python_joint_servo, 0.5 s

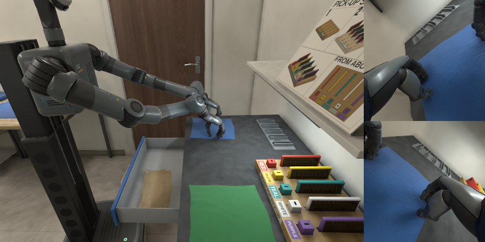R joints 53 2 -55 45 11 -60 70, 700 31 817, 0 1 -100, 99 -16 0, 27, tips 16 22 124, 25 65 125, 6 67 125, -14 65 121. L joints 47 34 -52 59 44 -42 27, 739 223 817, 1 0 -100, -99 16 -1, 30, tips 16 -20 124, 25 -65 125, 6 -67 124, -14 -65 121. Torso joints 689. Base. Camera 445 -892 1379, 8 89 -45, 99 -11 -5
right.servo_j([0.928, 0.030, -0.961, 0.788, 0.194, -1.050, 1.218])
right.gripper.move(0.027)
right.move_thumb(0.016, 0.022, 0.124)
right.move_index(0.025, 0.065, 0.125)
right.move_middle(0.006, 0.067, 0.125)
right.move_ring(-0.014, 0.065, 0.121)
left.servo_j([0.823, 0.596, -0.910, 1.022, 0.767, -0.731, 0.466])
left.gripper.move(0.030)
left.move_thumb(0.016, -0.020, 0.124)
left.move_index(0.025, -0.065, 0.125)
left.move_middle(0.006, -0.067, 0.124)
left.move_ring(-0.014, -0.065, 0.121)
torso.move(0.689)
base.move(0.000, 0.000, 0.000)

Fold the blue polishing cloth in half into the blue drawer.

right.servo_j([0.930, 0.027, -0.963, 0.774, 0.194, -1.041, 1.220])
right.gripper.move(0.017)
right.move_thumb(0.017, 0.023, 0.123)
right.move_index(0.024, 0.055, 0.125)
right.move_middle(0.006, 0.058, 0.125)
right.move_ring(-0.013, 0.053, 0.121)
left.servo_j([0.824, 0.588, -0.912, 1.003, 0.780, -0.723, 0.454])
left.gripper.move(0.020)
left.move_thumb(0.016, -0.021, 0.123)
left.move_index(0.024, -0.058, 0.125)
left.move_middle(0.006, -0.058, 0.124)
left.move_ring(-0.014, -0.056, 0.121)
